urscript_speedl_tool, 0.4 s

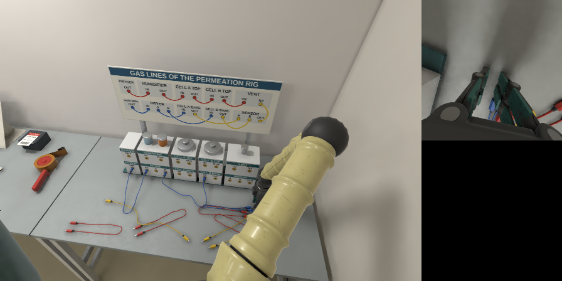R 283 1075 676, -1 100 0, 2 0 -100, 22. Camera 1945, 2 68 73, 100 -3 0

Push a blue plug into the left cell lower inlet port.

speedl(in_tool([-0.025, 0.002, -0.015, 0.00, 0.00, 0.00]), a=5)
rq_move(205)
